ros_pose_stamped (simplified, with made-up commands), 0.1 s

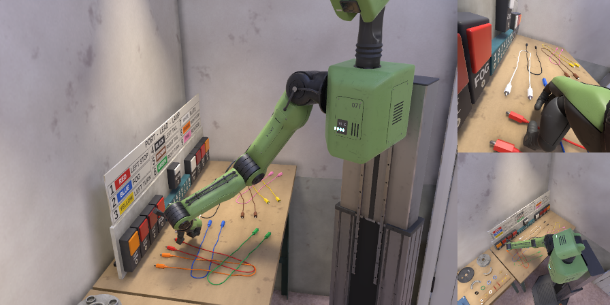R 312 -509 23, 3 -29 -96, -97 -23 4, 12, tips 17 27 106, 17 66 108, 6 43 75, -10 40 66. Base. Camera 1066 511 877, -64 -66 -39, -70 71 -4
pose: {position: {x: 0.3118, y: -0.5090, z: 0.0234}, orientation: {x: 0.778, y: -0.610, z: 0.101, w: 0.107}}
gripper: {position: 0.0124}
thumb: {thumb_x: 0.0170, thumb_y: 0.0273, thumb_z: 0.1064}
index: {index_x: 0.0173, index_y: 0.0662, index_z: 0.1077}
middle: {middle_x: 0.0062, middle_y: 0.0432, middle_z: 0.0746}
ring: {ring_x: -0.0099, ring_y: 0.0403, ring_z: 0.0658}
base: {forward: 0.0000, left: 0.0000, turn_left: 0.000}

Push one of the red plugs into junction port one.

pose: {position: {x: 0.3128, y: -0.5136, z: 0.0222}, orientation: {x: 0.779, y: -0.610, z: 0.102, w: 0.108}}
gripper: {position: 0.0111}
thumb: {thumb_x: 0.0170, thumb_y: 0.0293, thumb_z: 0.1064}
index: {index_x: 0.0173, index_y: 0.0652, index_z: 0.1077}
middle: {middle_x: 0.0062, middle_y: 0.0433, middle_z: 0.0747}
base: {forward: 0.0002, left: 0.0000, turn_left: 0.000}
